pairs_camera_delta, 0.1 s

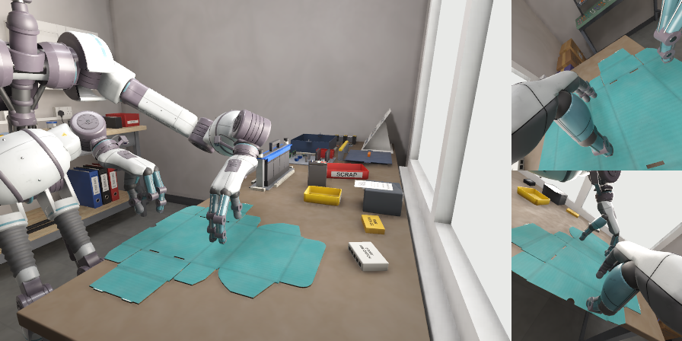R -285 96 765, 19 97 17, 90 -10 -43, 30, tips 21 23 153, 22 93 154, 8 54 93. L -70 131 718, 0 96 26, 32 -25 91, 110, tips 22 7 153, 30 -123 155, 6 -123 154. Base. Camera 364, 0 -97 -26

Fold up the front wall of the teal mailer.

R: position x=-12 y=+21 z=+6 rotation rx=-3.4 ry=+2.0 rz=-7.6 grip=+1 thumb thumb_x=+0 thumb_y=+0 thumb_z=+0 index index_x=+0 index_y=+0 index_z=+0 middle middle_x=+0 middle_y=+0 middle_z=+0 | L: position x=-1 y=+36 z=+4 rotation rx=+0.1 ry=+0.0 rz=+0.1 grip=+1 thumb thumb_x=+0 thumb_y=+0 thumb_z=+0 index index_x=+0 index_y=+0 index_z=+0 middle middle_x=+0 middle_y=+0 middle_z=+0 | base forward=+0 left=+0 turn_left=+0.0
